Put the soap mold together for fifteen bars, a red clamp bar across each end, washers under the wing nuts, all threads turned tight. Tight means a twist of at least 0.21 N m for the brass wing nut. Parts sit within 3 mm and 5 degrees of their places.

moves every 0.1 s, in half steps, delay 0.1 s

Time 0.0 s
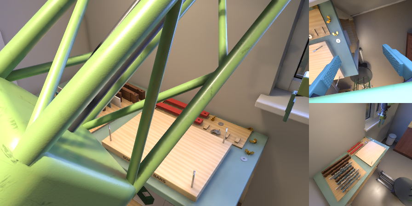C534 R611606380500600500581500441104e535480318

hold
R497486499
R492464494
R482442485
R471430476
R465428470
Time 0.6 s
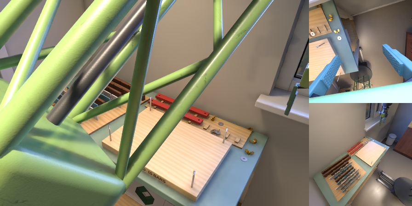C534 R607595377500600500581500441104e530472314

R462432468
R465446471
R473460477
R485478486
R494492494
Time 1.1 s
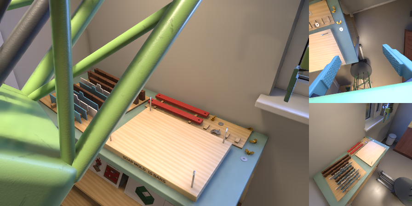C534 R599582370500600500581500441104e522461307

hold
hold
hold
B502500505
B508500518
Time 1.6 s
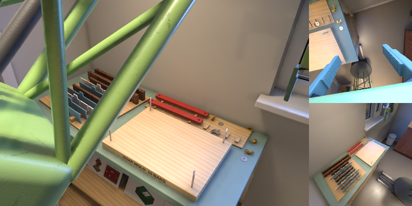C534 R599582371500600500581500442104e521461307

R499500503 B515500536
B522500552
B526499562
B528497566
B527496565
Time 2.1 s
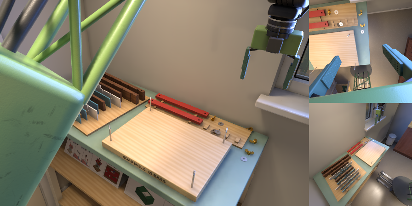C534 R574582411500600500591500458104e510461334

B524496558
B518496545
B511496529
hold
hold
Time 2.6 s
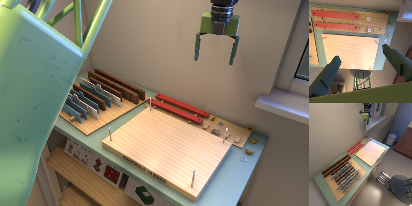C534 R551582437500600500596500471104e499461351

hold
hold
hold
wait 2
R500508500e500508500
R500520500e500520500
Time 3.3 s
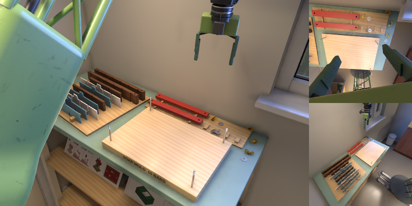C534 R552582436500600500596500471104e499461351

R500532500e500532500
R500540500e500540500
R500550500e501546502
R500554500e501548504
R500548500e501544502
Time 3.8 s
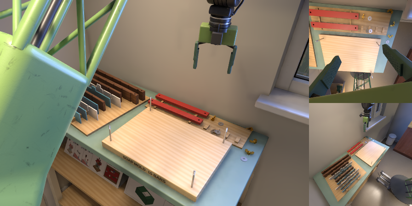C534 R552593436500600500596500471104e500472351

R500540500e500542500
R500540500e500542500
R500542500e500542500
R500542500e500542500
R500542500e500542500
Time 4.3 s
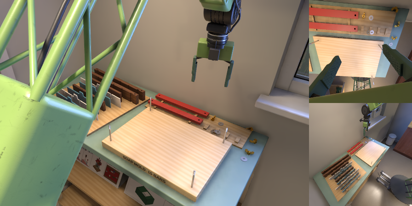C534 R552605436500600500596500471104e500484351

R500542500e500542500
R500542500e500542500
R500540500e500542500
R500540500e500542500
R500540500e500542500
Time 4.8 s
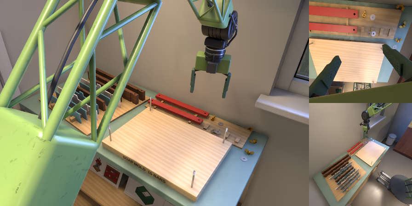C534 R552616436500600500596500471104e500495351

R500538500e499540498
R500530500e497538497
R500516500e497524497
hold
hold
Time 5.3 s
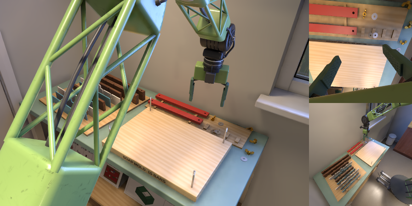C534 R552623436500600500596500471104e499502351

hold
hold
hold
R476506516500492500500
R451510535500484500460
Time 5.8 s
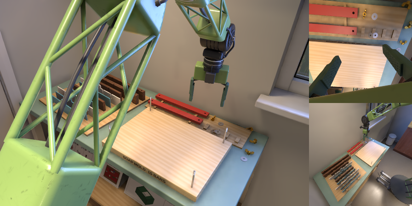C534 R551623436500600500596500472104e499502351

R429512553500478500460
R421514560500474500460
R412516565500472500460
R410516566500472500460
R412514565500472500464
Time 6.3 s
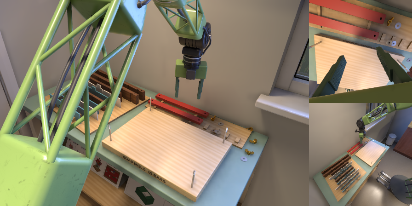C534 R531627451500600500600500494060e488506362

R412516565500472500500
R413516567500472500500
R414514564501472502500
R412516565501470502500
R412516565500470500500
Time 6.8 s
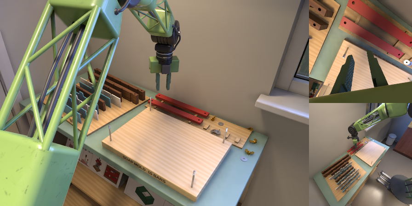C534 R508631469500600499598500520031e476513373

R412516565502472499500
R414518564502472499500
R414514564500472500500
R411516568501472502500
R412516565501472502500
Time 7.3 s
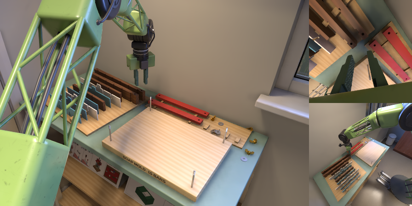C534 R484635486500600500589500546031e463523385

R413514562500472500500
R412516565500472500500
R412518565500472500500
R416520564503472501500
R421522560503474501500
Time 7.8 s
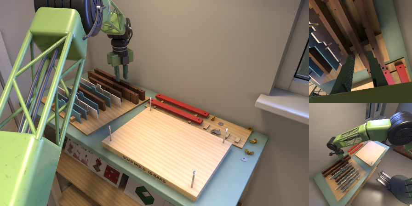C534 R460639504500600499574500567031e450538397

R444524542500482500500
R468526523500490500500
R489516510
R495506504
hold
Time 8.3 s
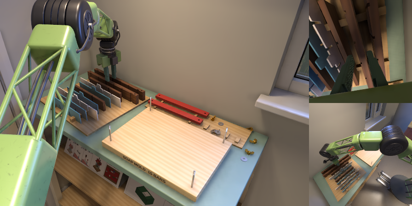C534 R450644512500600500566500576031e445546402

hold
R500524500
R500548500
R501552502
R500536500
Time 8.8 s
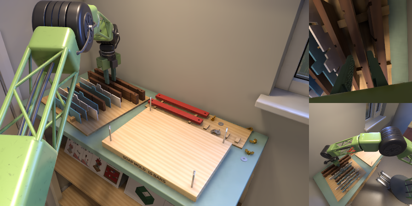C534 R449651512500600500566500576031e445549404

R500518500
R500508500
hold
R500500500502500499469
hold
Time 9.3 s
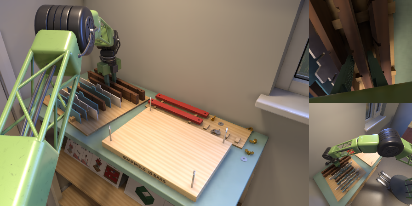C534 R450654512500600500566500575031e445549404

hold
hold
hold
hold
hold
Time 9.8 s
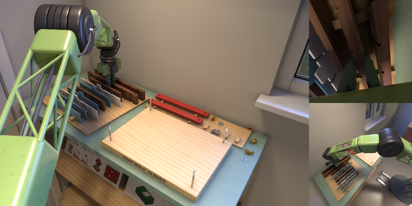C534 R450655512500600501566499576017e445549404

hold
R500474500
R503446497
R516426484500498500500
R534428470
R557442450
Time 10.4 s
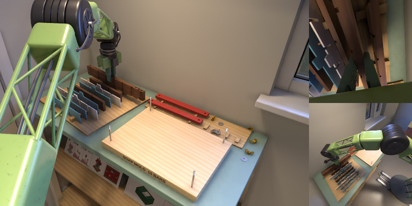C534 R453642508500600501565499576017e447541399

R575458435498498501500
R585472426
R585480426500498500500
R582480424500498500500
R584480424
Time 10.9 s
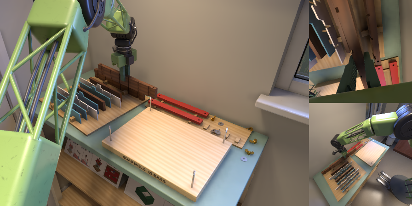C534 R474634490500600501563500577017e459523385

R583480426498498501500
R583482426500496500500
R585482426
R584480424499498498500
R585480426497498499500
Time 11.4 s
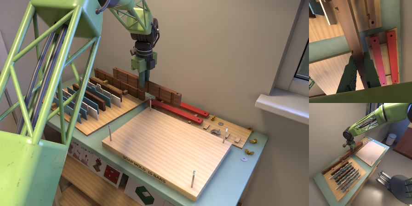C534 R497630469500600501562500579017e471510372

R583480426498498501500
R585482426500498500500
R582482424500498500500
R583482426497496499500
R584484428
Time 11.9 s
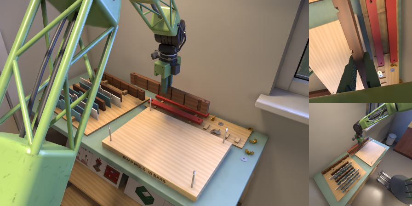C534 R519625450500600500559500580017e482501358

R578496430500498500500
R568508439
R542522463
R516530486
R501522497
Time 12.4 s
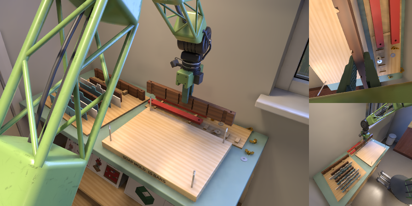C534 R534628437500600500559500581017e490500352

hold
hold
hold
R501504502
R499508503
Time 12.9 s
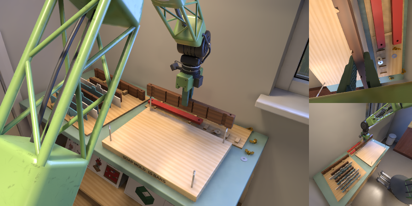C534 R534630437500600500559500581017e491500353

R498512501500498500500
R500514500
R500526500
R500542500
R500550500
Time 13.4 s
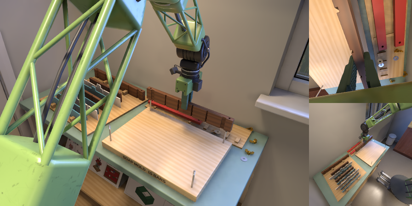C534 R533636437500600500558500581017e492503356

R502548499
R500546500
R500544500
R500534500
R500518500
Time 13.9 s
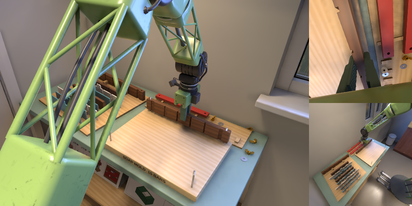C534 R534648437500600500558500581017e494508361

hold
hold
hold
R500500500500500500513
hold
hold
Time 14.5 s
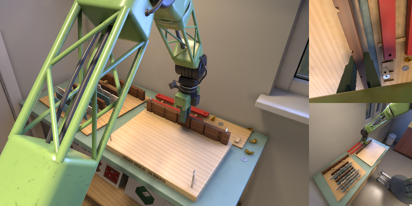C534 R534649437500600500558500581023e495509361

hold
R500496500
R500476500
R499452503
R487438513
